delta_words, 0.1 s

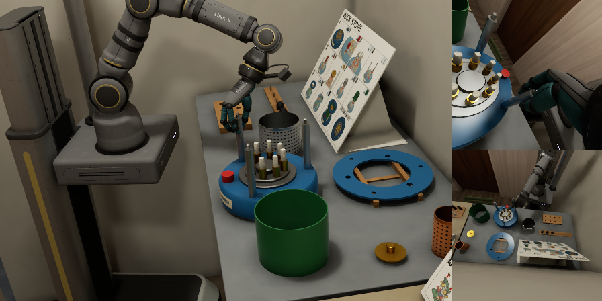R -29 586 1233, 0 100 0, -87 0 -50, 8, tips 6 30 103, 21 49 105, 5 52 105. Base. Camera 734, -5 46 89, 99 10 0

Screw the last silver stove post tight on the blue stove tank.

R away 1 cw 1 close 8t510515495i497491497m500492496 B500500500
